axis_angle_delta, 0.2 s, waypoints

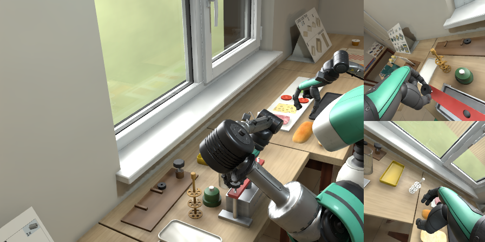R 435 -323 234, -1 1 -100, 100 1 -1, 44, tips 15 18 124, 23 76 125, 6 77 125, -10 40 66, -22 39 60. L 405 121 151, 0 1 -100, -36 -93 -1, 13, tips 15 -27 124, 15 -66 125, 6 -45 62, -10 -43 56, -22 -42 51. Base. Camera -250 908 897, 66 -59 -46, -69 -72 -6

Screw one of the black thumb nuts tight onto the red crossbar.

right gripper: 4.3; thumb: 0.0 0.1 0.0; index: 0.0 -0.1 0.0; middle: 0.0 -0.1 0.0; ring: 0.0 0.0 0.0; little: 0.0 0.0 0.0
left position: 0.0 0.0 -0.5; gripper: 0.0; thumb: 0.2 -1.7 -0.5; index: 0.2 1.6 -0.5; middle: 0.0 0.0 0.0; ring: 0.0 0.0 0.0; little: 0.1 0.1 0.1
base: 0.0 0.0 0.0
